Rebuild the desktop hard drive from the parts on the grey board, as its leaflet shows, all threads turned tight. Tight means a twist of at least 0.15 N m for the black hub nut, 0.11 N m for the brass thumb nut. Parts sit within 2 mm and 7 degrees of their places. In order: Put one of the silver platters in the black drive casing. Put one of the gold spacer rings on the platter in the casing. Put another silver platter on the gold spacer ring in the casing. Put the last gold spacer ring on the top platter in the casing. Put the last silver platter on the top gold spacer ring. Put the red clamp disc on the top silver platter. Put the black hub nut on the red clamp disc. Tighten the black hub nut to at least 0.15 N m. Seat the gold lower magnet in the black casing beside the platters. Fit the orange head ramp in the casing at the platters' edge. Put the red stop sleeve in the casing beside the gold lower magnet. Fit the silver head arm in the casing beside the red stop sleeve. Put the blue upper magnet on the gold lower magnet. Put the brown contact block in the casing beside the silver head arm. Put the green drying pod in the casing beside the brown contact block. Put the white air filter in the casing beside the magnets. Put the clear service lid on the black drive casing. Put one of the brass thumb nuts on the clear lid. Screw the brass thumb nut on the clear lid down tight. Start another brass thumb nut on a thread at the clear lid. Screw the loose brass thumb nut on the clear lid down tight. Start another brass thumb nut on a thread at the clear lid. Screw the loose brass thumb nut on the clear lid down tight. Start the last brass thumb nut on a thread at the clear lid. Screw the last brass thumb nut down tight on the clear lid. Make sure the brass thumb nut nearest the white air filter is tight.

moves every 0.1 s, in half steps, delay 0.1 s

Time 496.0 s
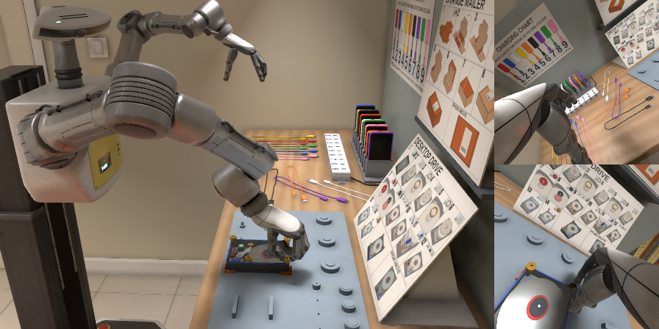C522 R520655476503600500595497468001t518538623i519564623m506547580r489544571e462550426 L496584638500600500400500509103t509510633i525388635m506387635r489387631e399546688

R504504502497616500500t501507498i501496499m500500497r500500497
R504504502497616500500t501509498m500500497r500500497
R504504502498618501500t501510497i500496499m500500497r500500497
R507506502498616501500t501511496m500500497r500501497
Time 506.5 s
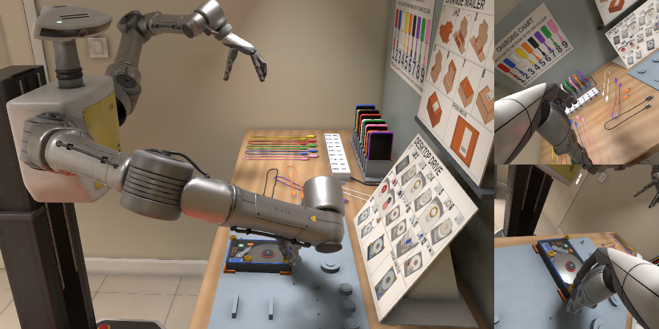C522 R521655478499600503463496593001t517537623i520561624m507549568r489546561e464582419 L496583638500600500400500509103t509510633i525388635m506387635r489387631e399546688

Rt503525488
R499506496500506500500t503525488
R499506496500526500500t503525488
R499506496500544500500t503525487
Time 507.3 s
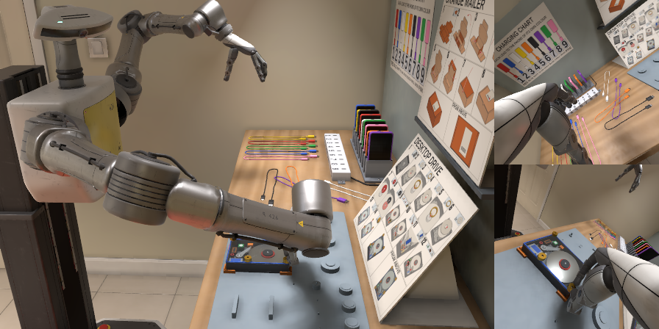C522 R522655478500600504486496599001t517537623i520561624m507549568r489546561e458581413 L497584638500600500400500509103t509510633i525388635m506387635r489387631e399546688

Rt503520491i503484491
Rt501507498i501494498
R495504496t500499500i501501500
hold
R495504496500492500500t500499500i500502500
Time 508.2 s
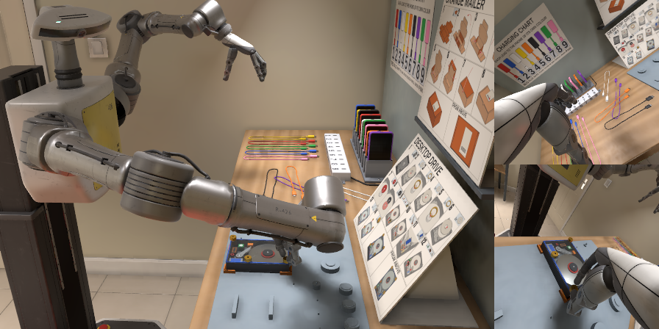C522 R521655478499600504446496584006t517534623i519564624m507549568r489546561e464583419 L496584638500600500400500509103t509510633i525388635m506387635r489387631e399546688

R501500502497376502500t500498500i499505500m500500506r500499506 Le481492494
R500500500496374501500m499500507r500499506
R500500500497374500500m499499506r500499505
R502502499497376500500r500499504
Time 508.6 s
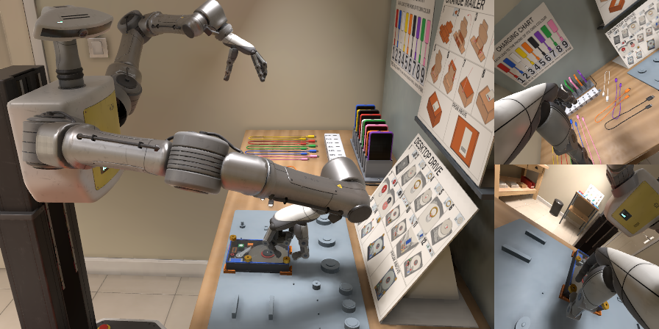C522 R520655478497600502401497512012t516531623i518570624m507548576r489544568e478582438 L497584639500600500400500509103t509510633i525388635m506387635r489387631e399546687

R503504498496374501500m500500502
R503506498496382501500m500500502
R500504497497422500500
R500502497498468501500m500500501
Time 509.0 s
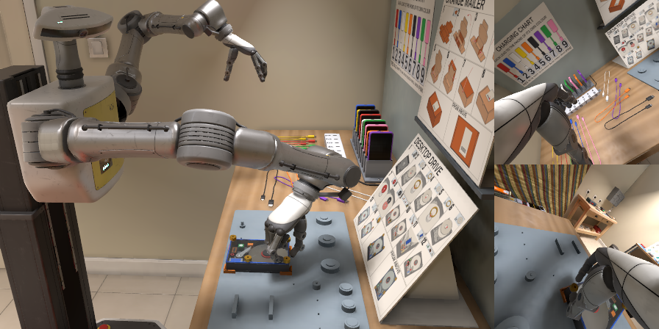C522 R520656478497600499419497441012t516531623i518571624m507547579r489544571e482574448 L497584639500600500400500509103t509510633i525388635m506387635r489387631e399546687

hold
hold
R504504499t500503500i500498500
R504502499500508500500t501506500i500495500
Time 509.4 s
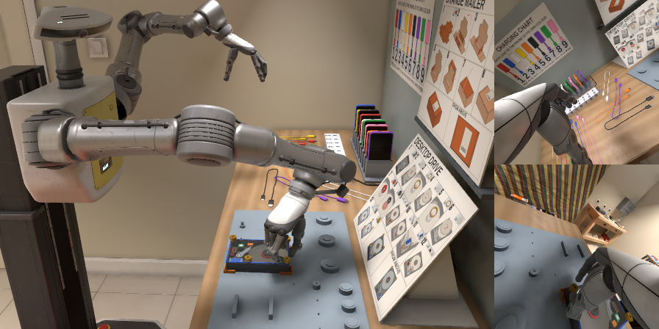C522 R520655478497600497428496431012t516531623i518571624m507547580r489544571e482573449 L497584638500600500400500509103t509510633i525388635m506387635r489387631e399546688

R504502499500544500500i500495500
R503504498500578500500t501506500i501494500
R503506498500564500500t501506500i501494500
Rt501506500i501494500
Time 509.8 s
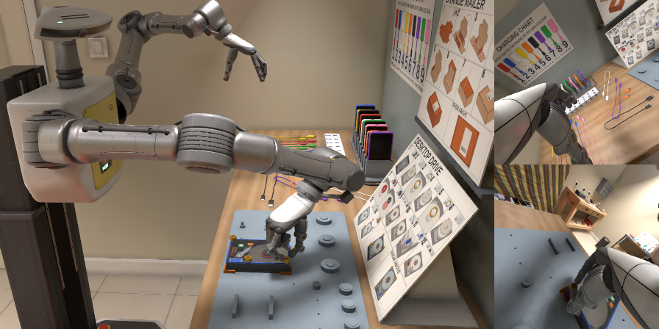C522 R520655478496600498409496460002t517538623i519565624m507547580r489544571e482576448 L496584639500600500400500509103t509510633i525388635m506387635r489387631e399546688

Rt501503499i500499499
Rt501506497i501494496m500500499r500500499
R502506499500508500500t501506497m500500498r500500498
R503504498500544500500t501507498i501492498m500500497r500500497
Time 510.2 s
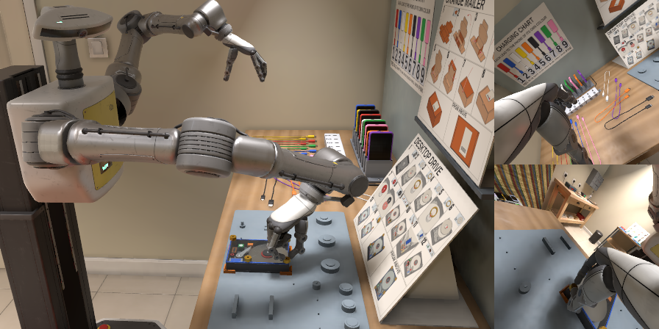C522 R520655478496600498407496464000t518540623i519564624m507547580r489544571e482578447 L496584639500600500400500509103t509510633i525388635m506387635r489387631e399546687

R503504498502578499500t501508498i501492498m500500497
R505504496501562502500t501509497i501491497m500500497r500500498
R504506495501528502500t501510496
Rt501511496i501491496m500500498r500501498
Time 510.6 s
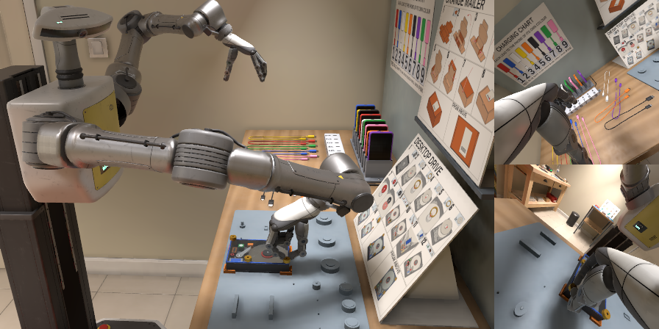C522 R521655478495600500400495502000t518540623i519563624m507547576r489544568e480582443 L496584638500600500400500509103t509510633i525388635m506387635r489387631e399546688

Rt501512495i501490495
R502506496502506499500
R502506496502544499500t501513494i502489494m500500499r500500499e490496480
R504506495500578500500t501514494i502488494r500500499 Le482494496
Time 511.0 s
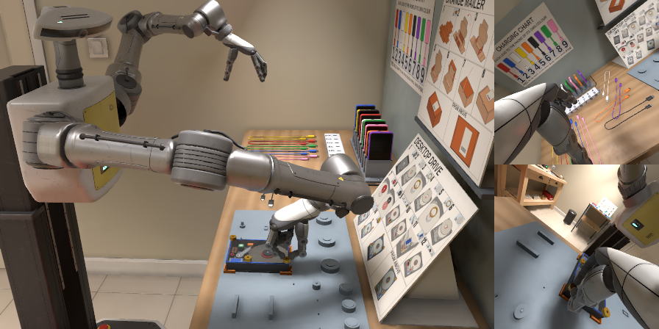C522 R521655478496600500400496505000t518540623i519563624m507547574r489545566e480582442 L496584639500600500400500509103t509510633i525388635m506387635r489387631e399546688

R504506495500564500500t502515494i503487494m500500499
R502506493501528502500t502516494m500500499r500500499
Rt502516493i503486493r500500499
R501506494500502500500t502517493i502485492m500500498
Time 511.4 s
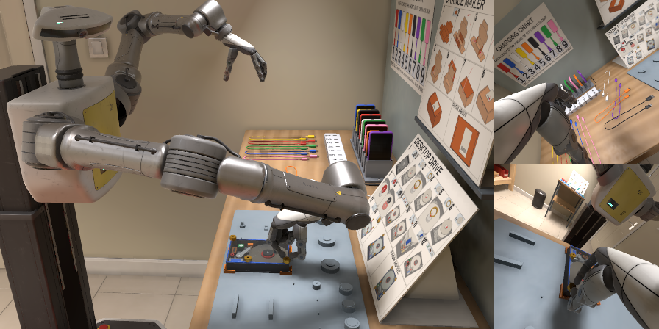C522 R521655479496600502409496541000t518540623i520563624m507547573r489545565e477583437 L496584638500600500400500509103t509510633i525388635m506387635r489387631e399546688

Rt502518492i502484491r500501499
Rt502518492i502483491
R500506493500502500500t502519491i502483490m500501499r500501499
R500506493500524500500t502520491i501482490r500500499
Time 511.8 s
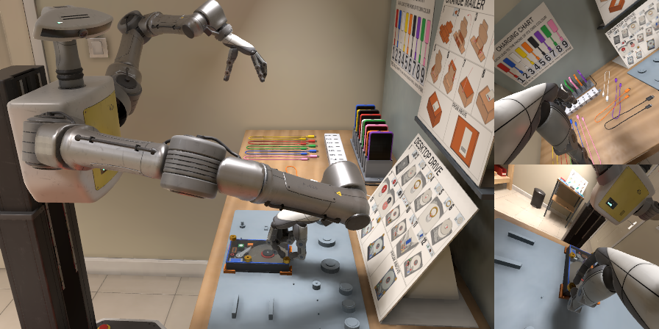C522 R521655479496600502410496543000t518540623i522563625m507547572r489546564e476583436 L497584639500600500400500509103t509510633i525388635m506387635r489387631e399546688

R501506492500542500500t503521490i500481489
R498506491500534500500t503522490m500500499r500500499
R498506491t503523489i498480488r500500499
Rt504524489m500500499
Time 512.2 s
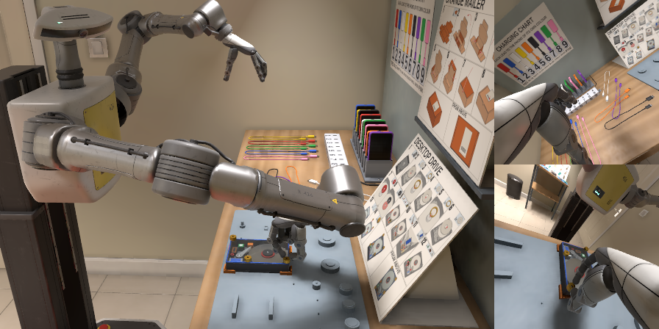C522 R521655479497600502420496560000t518539623i522562624m507548570r489546563e474583432 L496584638500600500400500509103t509510633i525388635m506387635r489387631e399546688

Rt504525488i502480488m500500499r500500499
Rt503519491i502484491
Rt501507498i501495498
Rt500499500i501501500m500500501r500500501
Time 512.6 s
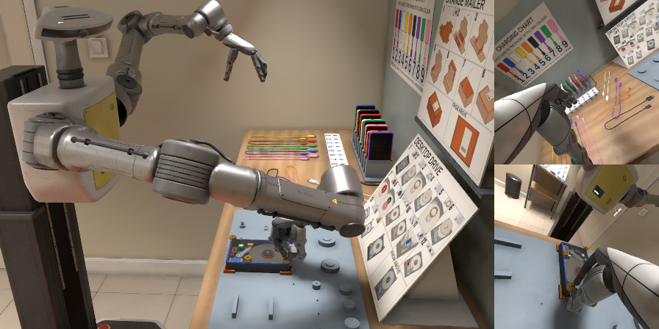C522 R522655479497600502420496560000t518540623i520562624m507548569r489546562e473583431 L497584639500600500400500509103t509510633i525388635m506387635r489387631e399546688

hold
Rt500498500i500502500
Ri500502500
Rt500497500i500504500
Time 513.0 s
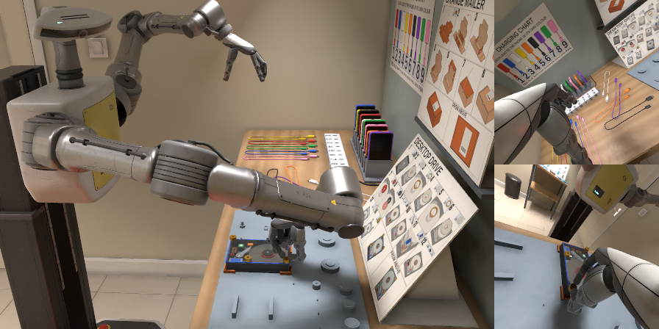C522 R521655478497600502421496561002t517538623i520563624m507548570r489546563e473583431 L496584638500600500400500509103t509510633i525388635m506387635r489387631e399546687

Rt499493499i499507500m500499503r500499502
Rt498491499i498507500m500499506r500498505
Rt499495499i498504500m500500506r500499506
Rm500500506r500499505
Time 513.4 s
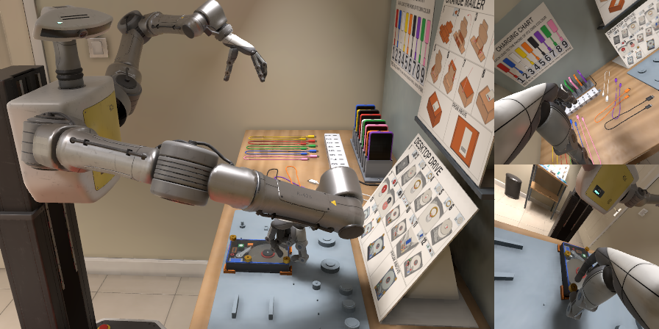C522 R521655478497600502420496560010t517532623i519569624m507547573r489544565e473583431 L497584638500600500400500509103t509510633i525388635m506387635r489387631e399546687

Rt500501500m500500504r500500504
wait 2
Rm500500501
R503500498
R502496499500496500500
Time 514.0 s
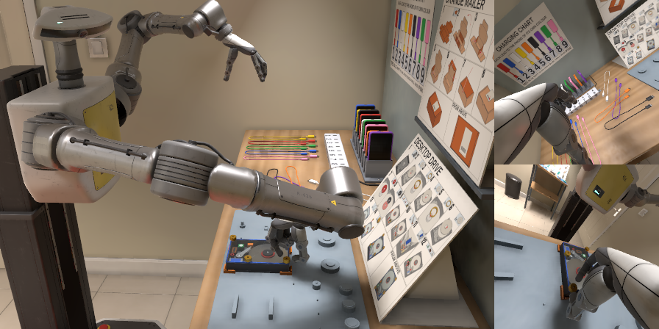C522 R521655478497600502420496560012t516530623i518571624m507547580r489544571e473583431 L497584638500600500400500509103t509510633i525388635m506387635r489387631e399546688

R502492499500478500500
R500490500501456502500
R500492503501430502500
R496494505500410500500
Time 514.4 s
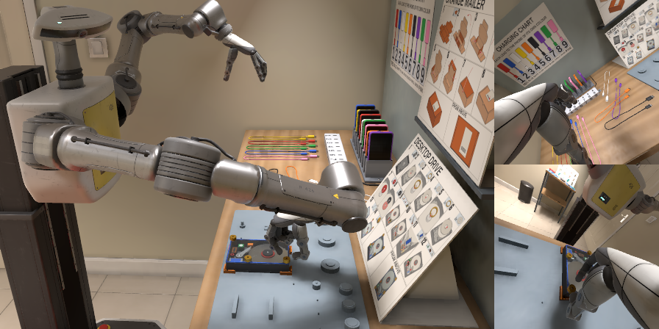C522 R521653478497600502412496548012t516530623i518571624m507547580r489544571e475582434 L496584638500600500400500509103t509510633i525388635m506387635r489387631e399546688

R496496505497400500500
R495494504497398500500
R495494504498400501500e518452551
R497494502498404501500e512440546
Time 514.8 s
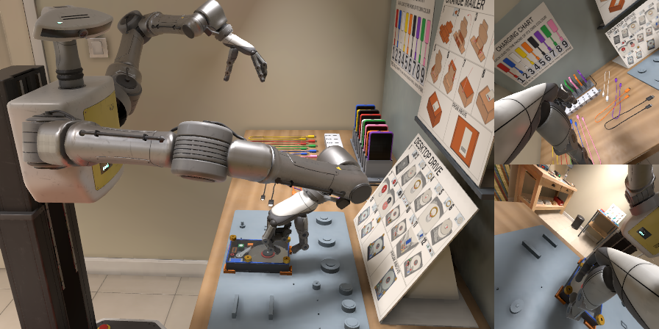C522 R520652479497600500401497484012t516530623i518571624m507547580r489544571e480577444 L497584639500600500400500509103t509510633i525388635m506387635r489387631e399546688

R497496502498422501500
R498498501498446501500
R499502498498472501500
hold
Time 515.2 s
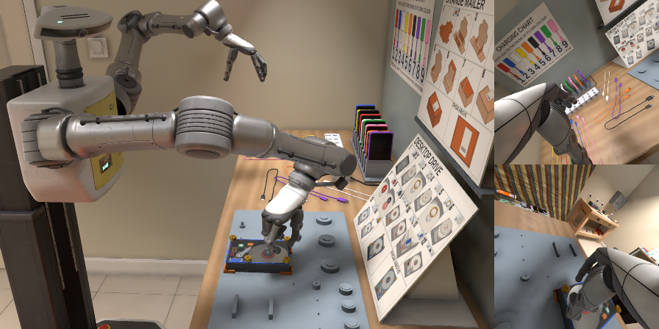C522 R519650480497600498422496438012t516530623i518571624m507547580r489544571e481568449 L496584639500600500400500509103t509510633i525388635m506387635r489387631e399546688

R503502498500498500500
hold
hold
R502504499
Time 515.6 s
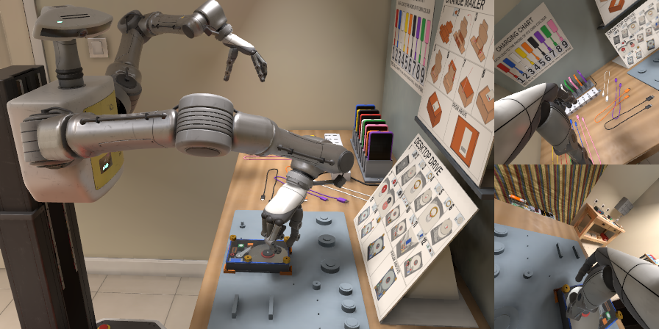C522 R519650480497600497427496431012t516530623i518571624m507547580r489544571e481568449 L497584638500600500400500509103t509510633i525388635m506387635r489387631e399546688

hold
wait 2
R504508495t500501500
R506514491
R509522488
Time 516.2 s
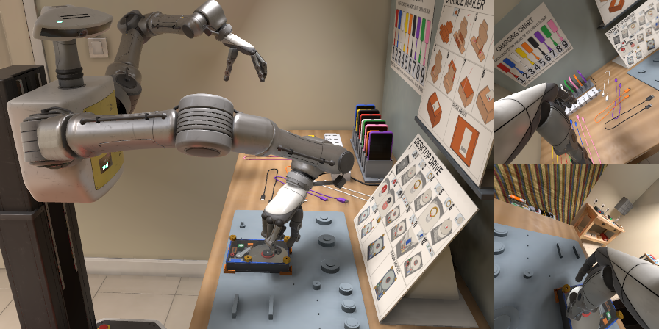C522 R519651479497600497427496431012t516530623i518571624m507547580r489544571e481568449 L496584639500600500400500509103t509510633i525388635m506387635r489387631e399546688

R509526488
R507522492
R504516495
hold
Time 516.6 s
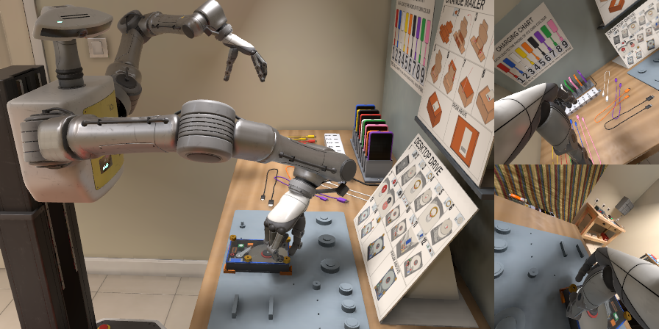C522 R520655478497600497427496431011t516531623i518571624m507547580r489544571e482571450 L497584638500600500400500509103t509510633i525388635m506387635r489387631e399546688

hold
hold
Rt501504500i500496500
Rt501506500i500494500
hold
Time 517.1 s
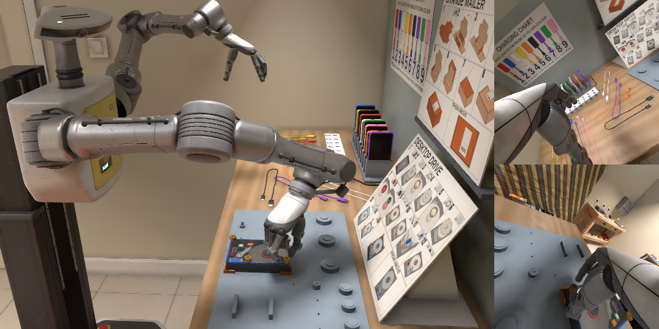C522 R520655478497600497427496431011t517532623i518570624m507547580r489544571e482571450 L496584639500600500400500509103t509510633i525388635m506387635r489387631e399546688

Rt501506500i501494500
Rt501506500i501494500
Rt501506500i501494500
Rt500502499i500498499
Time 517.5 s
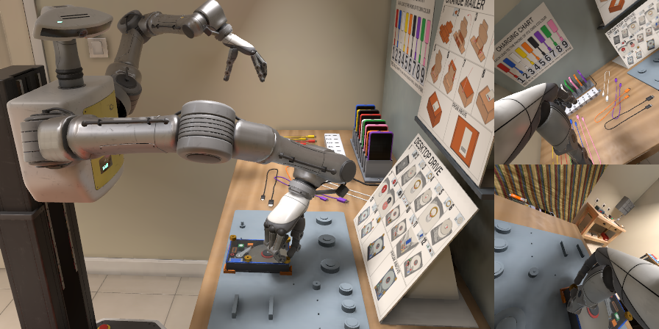C522 R520655478497600497427496431001t518538623i519563624m507547580r489544571e482571450 L497584639500600500400500509103t509510633i525388635m506387635r489387631e399546688

Rt501506497i501494496m500500499r500500499
R502506499500524500500t501506497m500500498r500500498
R503504498500566500500t501509497i501493497m500500497e504520502
R503504498500576500500i501492497m500500497r500500498
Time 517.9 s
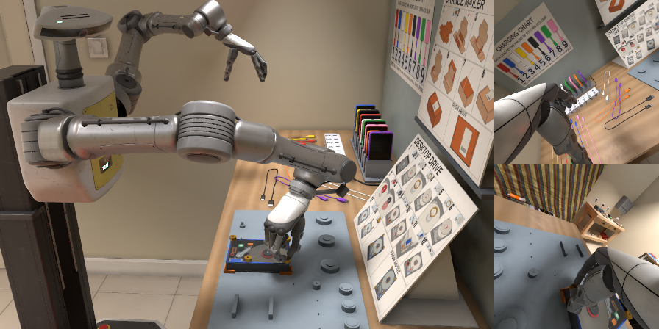C522 R520655478497600497424496435000t518538623i519562624m507547579r489544570e482572449 L496584639500600500400500509103t509510633i525388635m506387635r489387631e399546688

R505504496500546500500t501510497i501491497r500500498
Rt501511496i501490496m500500498r500500498
hold
Rt501513495i502489494m500500498r500500498
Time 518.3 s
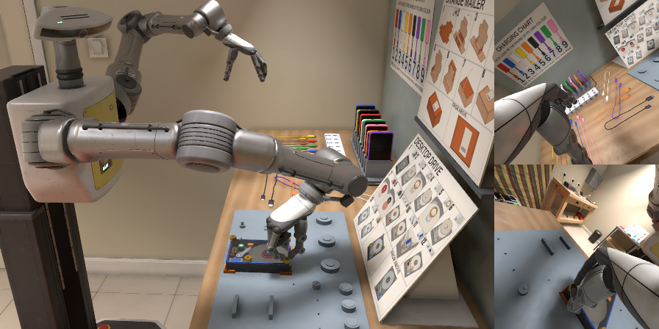C522 R520655478496600498406496465000t518538623i519562624m507547576r489544568e482575448 L496584638500600500400500509103t509510633i525388635m506387635r489387631e399546688

R503506498501524502500
R503506498502566499500t502514495i503487494m500500498r500501498
R503506498500576500500t502515494i503486493
R504506495501546502500t502516494
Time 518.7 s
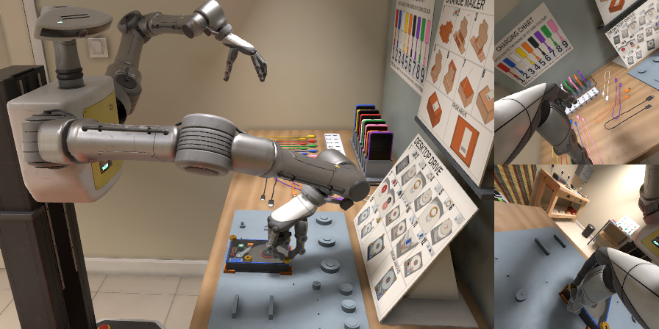C522 R520655478496600499401496484000t518538623i519562624m507547574r489544566e481577446 L497584639500600500400500509103t509510633i525388635m506387635r489387631e399546688

Rt502517493i502485492
Rt502517493m500501499r500500499
Rt502518492i501484491
R501506494500524500500t503519492i500483490m500500499
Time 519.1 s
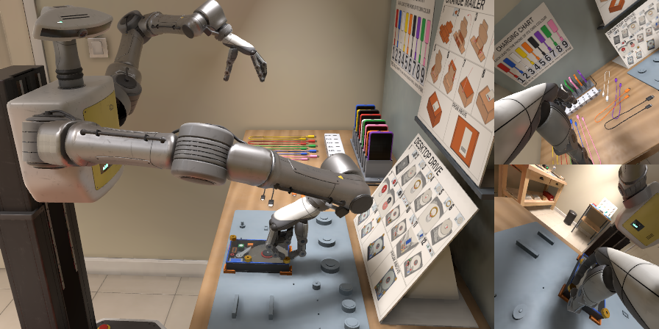C522 R520655478496600500400496504000t518539623i522562625m507547573r489545565e480580443 L496584639500600500400500509103t509510633i525388635m506387635r489387631e399546688

R502506493500566500500t503519492m500500499r500500499
R502506493500576500500t503520491i504482490
R501506492500546500500t503521491m500500499r500501499
Rt503522490i504481489m500500499
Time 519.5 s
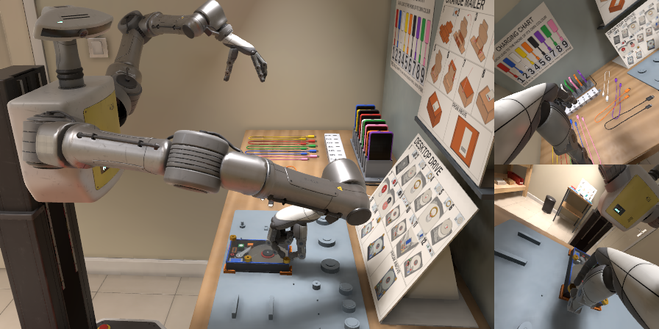C522 R521655478496600501407496537000t518538623i519561624m507548572r489545564e477581437 L497584639500600500400500509103t509510633i525388635m506387635r489387631e399546688

Rt503523489r500501499
Rt503524489i504480488m500500499
R500506493502526499500t503524488i504479487m500500499r500500499
R501506492500568500500t503525488m500501498
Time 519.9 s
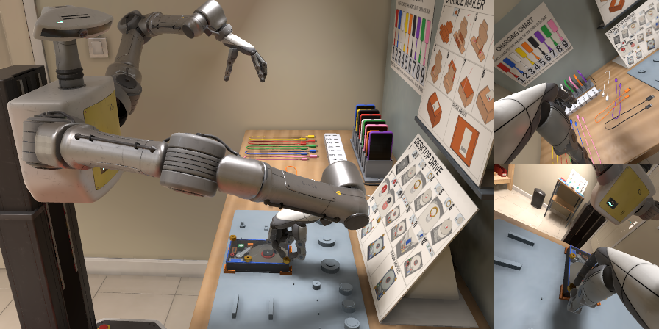C522 R521655478496600501409496542000t518538624i519561624m507548571r489546563e476582436 L497584639500600500400500509103t509510633i525388635m506387635r489387631e399546688

R501506492501576502500t504526487i504478486r500500499
R497506490501546502500t503527487i503477485
R496506491t503527487i504478485m500500499
Rt503528486i504478485r500501499
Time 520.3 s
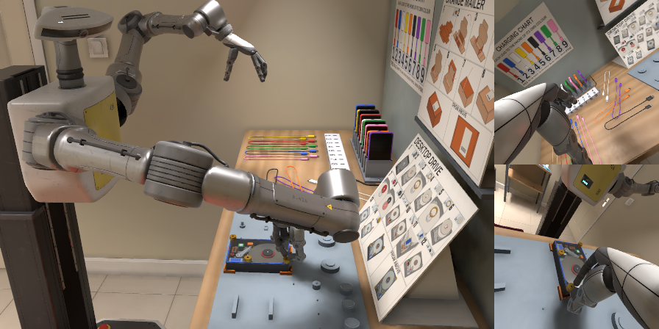C522 R522655479498600503431496573000t517538624i520560624m507549569r489546562e471582427 L497584639500600500400500509103t509510633i525388635m506387635r489387631e399546688

Rt503528486
Rt502519492i503485491r500500499
Rt500505498i500496498r500499500
Rt500499500i501501500r500499501
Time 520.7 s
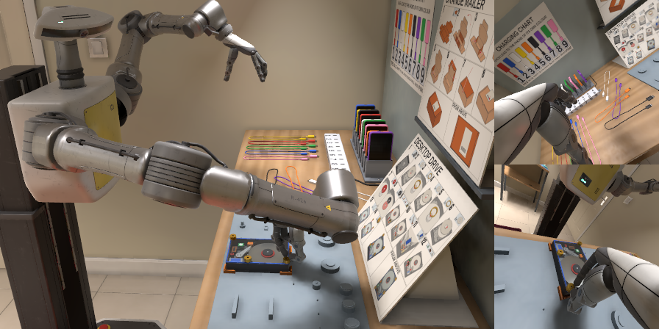C522 R522655479498600503433496574000t517538624i519560624m507548568r489547561e470582427 L497584639500600500400500509103t509510633i525388635m506387635r489387631e399546687

hold
R498504494500490500500t500498500i501501500
R502502499500454500500i500501500e530490543
R504500502500420500500t499496500i499504500
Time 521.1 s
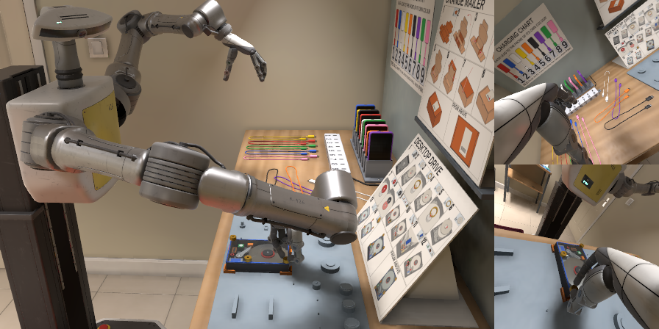C522 R520655477498600503429496571002t517537624i520562624m507548568r489546562e470582426 L496583638500600500400500509103t509510633i525388635m506387635r489387631e399546687

R504500502498404501500t499494499i498507499m500499505r500499504
R501502502498400501500i498508499m500498508r500499506
R500504500498400501500m500498508r500498507
R499506498498412501500t500499499m499500506r500499505
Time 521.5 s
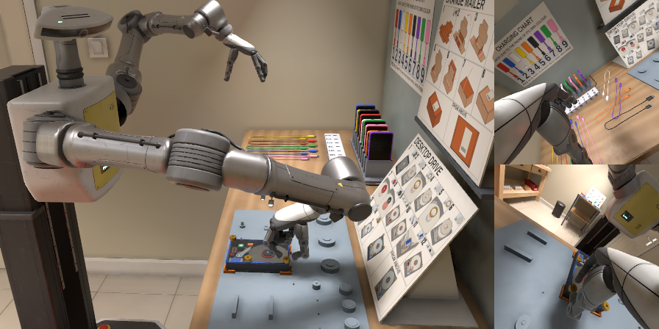C522 R520655478496600502402496520010t516531623i518568623m507547573r489545565e478581439 L497584639500600500400500509103t509510633i525388635m506387635r489387631e399546687

R502504499497446500500m499501504r500499504
Rt500501500m500501503
hold
hold
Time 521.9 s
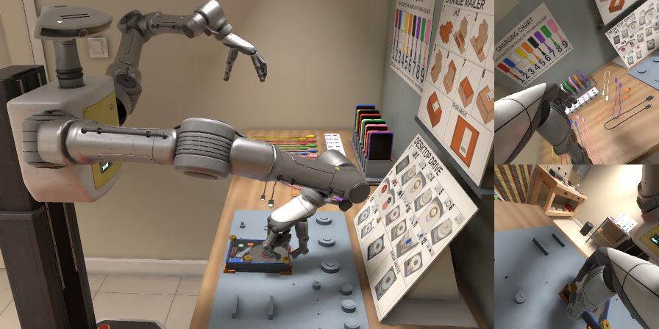C522 R520655478497600499402496479012t516531622i518571623m507547579r489543571e481578446 L497584638500600500400500509103t509510633i525388635m506387635r489387631e399546687

Rt500502500i500498500m500500501
Rt501505500i501495500
Rt501505500
Rt501505500i501495500
Rt501505500i500495500
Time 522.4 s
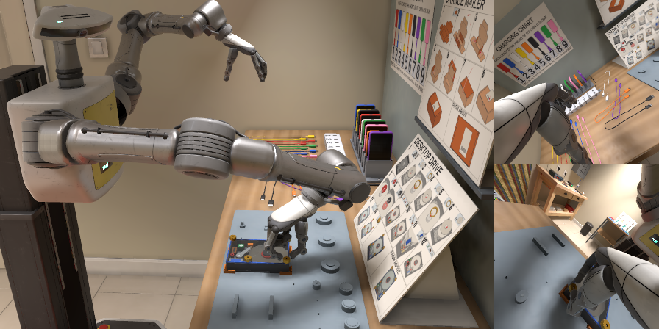C522 R520655478497600499402496480005t517536622i519567623m507547580r489543571e481578446 L496584639500600500400500509103t509510633i525388635m506387635r489387631e399546687

Rt501505500
Rt501505500i500495500
Rt500501499i500495500
R502504496t500503499i500498499
Rt501512495i502490494m500500498r500500498
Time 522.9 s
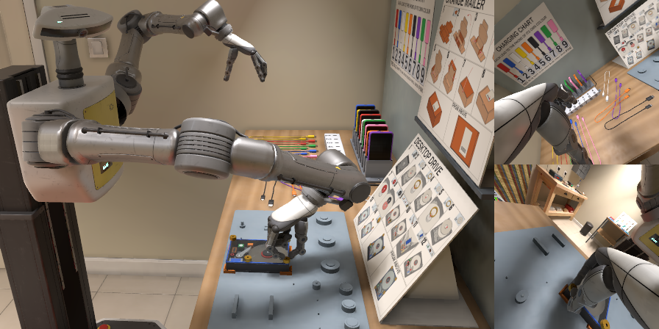C522 R520655478496600499402496480000t518538623i519562624m507547580r489543571e481578446 L497584639500600500400500509103t509510633i525388635m506387635r489387631e399546687

Rt503522491i504483489m500500496r500500497
Rt503526488i505478486r500500497
Rt503526488m500500497r500500497
Rt503526487i505477485m500500497r500500497
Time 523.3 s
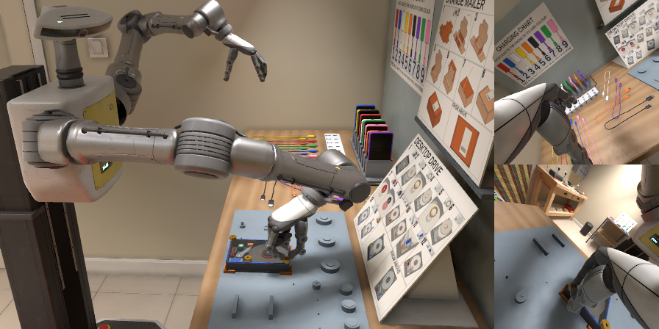C522 R520655478497600499402496480000t518539623i519563624m507547577r489543568e481578446 L497584639500600500400500509103t509510633i525388635m506387635r489387631e399546688

Rt503526487m500500497r500500497
Rt503526487m500500497r500500497
Rt503526487m500500497r500501497
Rt503526487m500500497r500501497
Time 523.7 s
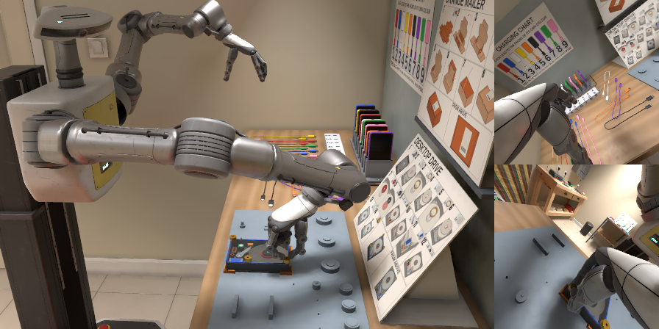C522 R520655478497600499402496480000t518539623i519563624m507547573r489544565e481578446 L496584639500600500400500509103t509510633i525388635m506387635r489387631e399546688

Rt503526487m500500497
R502504496501508502500t503526487m500500497r500501498
R502504496501532502500t503526487m500501498e499504496
R502504496500548500500t503526487m500501498r500501499
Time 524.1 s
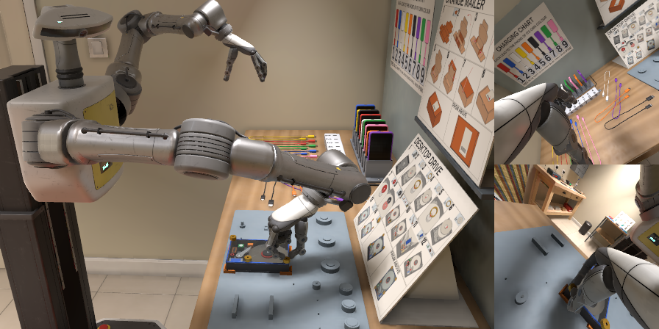C522 R520655478496600499402496481000t518539623i519563624m507547570r489545562e481578446 L496584639500600500400500509103t509510633i525388635m506387635r489387631e399546688

R502504496500536500500t503526487m500501499r499502499
R501504494500516500500t503526487
Rt503526487
Rt503526487
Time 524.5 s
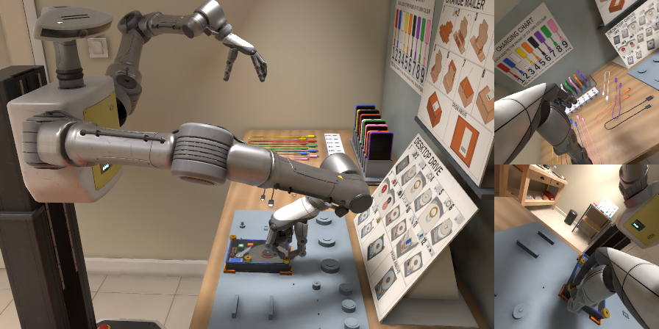C522 R520655478496600500400496504000t518539623i519562624m507548568r489547560e480579443 L496584639500600500400500509103t509510633i525388635m506387635r489387631e399546688

R502504493501508502500t503526487
R502504493500530500500t503526487
R502504493500544500500t503526487
R502504493500532500500t503526487
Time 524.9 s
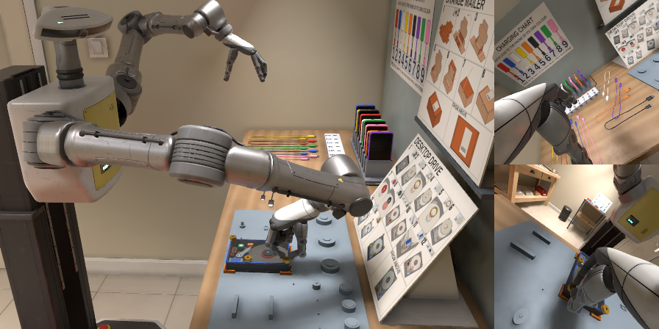C522 R521655478497600500401497516000t518539623i519562624m507548568r488547560e479580442 L497584639500600500400500509103t509510633i525388635m506387635r489387631e399546688

R502504493501514502500t503526487
Rt503526487
Rt503526487
R501504494500508500500t503526487
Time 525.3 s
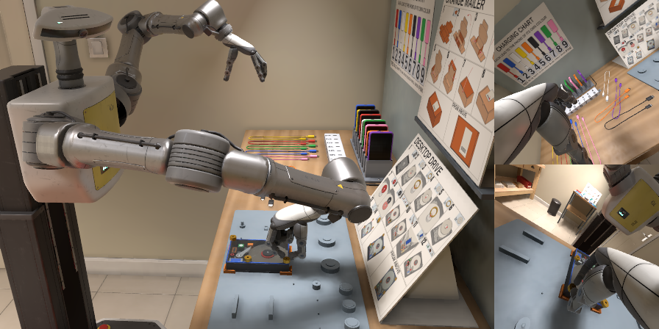C522 R521655478496600501403496526000t518539623i519562624m507548568r488547560e478581439 L497584639500600500400500509103t509510633i525388635m506387635r489387631e399546688

R501504494500530500500t503526487
R502504493500544500500t503526487i504478486
R502504493500532500500t504526487
R500504493500514500500t504526487
